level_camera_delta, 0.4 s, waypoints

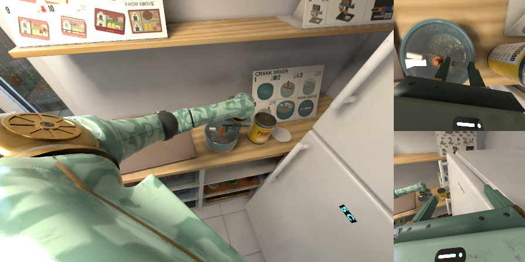R 447 36 -23, 18 29 94, 96 -25 -10, 110. L 169 542 490, 2 95 32, 100 -1 -4, 41. Base. Head 40 49. Camera 646, 0 75 66, 100 0 0

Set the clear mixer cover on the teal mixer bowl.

R500501500 L499491498501500500501 B500500499 E498500
